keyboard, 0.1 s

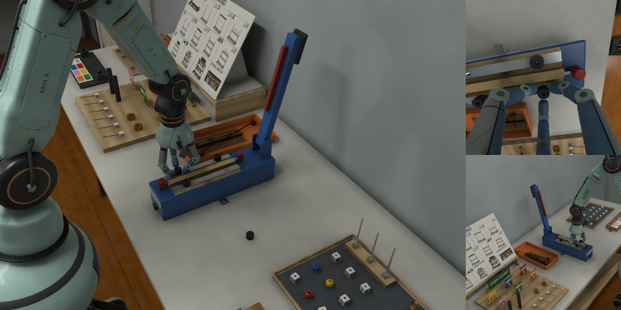R -146 759 905, 0 100 0, -98 0 18, 26, tips 0 -21 146, 18 10 147, -18 11 146. Base. Camera 863, 0 62 78, 100 0 0

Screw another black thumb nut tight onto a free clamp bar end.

> f1 q7 x9
